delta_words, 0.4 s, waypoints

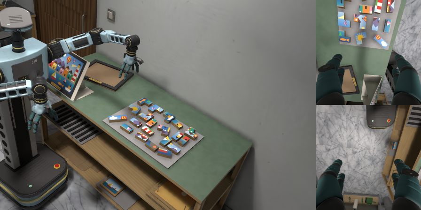R -419 1010 1103, 0 100 0, 55 0 84, 112, tips 19 -66 131, 19 66 131, -19 66 131, -19 -66 131. L -40 970 1600, 0 100 0, -55 0 -84, 112, tips 19 66 131, 19 -66 131, -19 -66 131, -19 66 131. Base. Camera 1301, 9 59 80, 99 -15 0

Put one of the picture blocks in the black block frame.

R right 0 tipaway 0 L left 1 near 1 tipaway 0 B496514476
